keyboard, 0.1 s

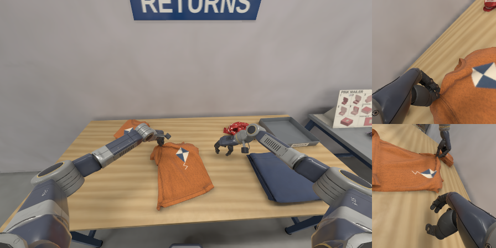R 220 613 457, 0 100 0, -90 0 43, 37, tips 15 21 125, 24 73 125, 6 73 126, -10 40 66, -22 39 60. L -159 605 518, 0 100 0, -15 0 -99, 0, tips 16 -41 125, 25 -50 126, 6 -48 125, -10 -43 56, -22 -42 51. Base. Head 0 40. Camera 1507, 0 65 76, 100 0 0

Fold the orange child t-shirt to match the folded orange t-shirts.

R> a8 r4 w5 e2 z2
